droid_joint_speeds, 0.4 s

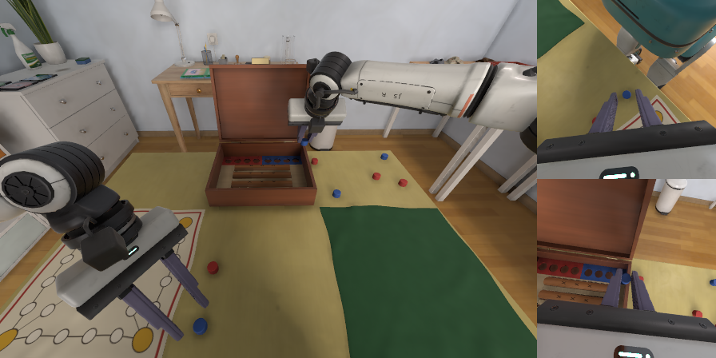R joints 104 20 -104 72 -104 64 57, 697 -111 114, 57 1 -82, 1 -100 0, 20. L joints 75 59 -70 137 109 -83 -48, 249 127 61, -24 -35 -91, -82 57 0, 40. Torso joints 216. Base. Head 0 42. Camera 154 0 432, 74 0 -67, 0 -100 0

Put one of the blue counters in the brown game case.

[-0.17, -0.32, -0.01, -0.29, -0.08, -0.07, 0.10, 1.00, 0.00, 0.00, 0.00, 0.00, 0.00, 0.00, 0.00, 0.69, 0.000, 0.000, 0.000, 0.000, 0.00, 0.00]
